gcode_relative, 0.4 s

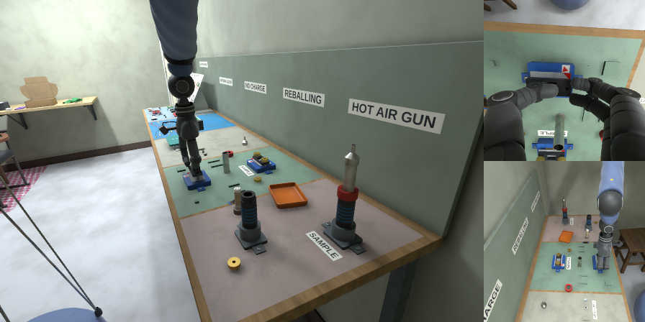R 680 -102 47, 0 1 -100, 13 99 1, 19, tips 0 -22 158, 15 19 160, -15 19 160. Base. Camera 465 -853 383, 43 81 -39, 87 -49 -6

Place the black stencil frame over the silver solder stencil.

G91 G1 X-0.4 Y-0.5 Z-11.3 A0.0 B0.0 C0.0 S3.8
